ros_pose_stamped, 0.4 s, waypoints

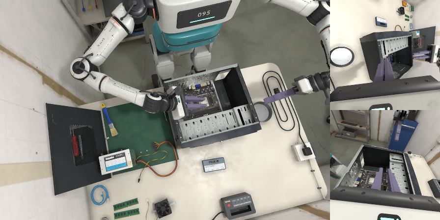R 431 -50 974, 5 83 -55, 100 -2 6, 18. L 494 230 981, 0 -68 -73, 0 -73 68, 2. Base. Camera 609 -259 1802, -22 5 -97, 24 97 -1
right_pose: {position: {x: 0.4313, y: -0.0504, z: 0.9742}, orientation: {x: -0.620, y: -0.627, z: -0.356, w: 0.310}}
right_gripper: {position: 0.0176}
left_pose: {position: {x: 0.4941, y: 0.2304, z: 0.9808}, orientation: {x: 0.931, y: 0.002, z: 0.002, w: 0.365}}
left_gripper: {position: 0.0020}
base: {forward: 0.0000, left: 0.0000, turn_left: 0.000}

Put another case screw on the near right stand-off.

right_pose: {position: {x: 0.4425, y: -0.0231, z: 1.0359}, orientation: {x: -0.545, y: -0.547, z: -0.451, w: 0.448}}
left_pose: {position: {x: 0.4671, y: 0.1710, z: 1.0041}, orientation: {x: 0.828, y: 0.003, z: 0.002, w: 0.560}}
left_gripper: {position: 0.0003}
